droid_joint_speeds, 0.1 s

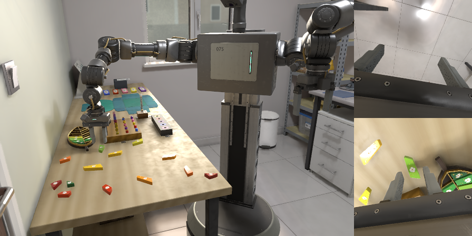R joints 101 54 -122 85 -67 8 -84, 521 -489 50, -1 0 -100, 42 -91 0, 40. L joints 140 49 -129 136 -69 22 -149, 384 331 237, 0 0 -100, -66 75 0, 110. Torso joints 707. Base. Camera 1340 286 515, -85 -41 -33, -42 91 -3

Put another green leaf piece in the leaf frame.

[-0.03, -0.07, -0.10, -0.06, 0.11, 0.04, -0.01, 0.64, -0.02, 0.00, -0.01, -0.02, 0.00, -0.01, -0.02, 0.00, 0.003, 0.000, 0.000, 0.00]
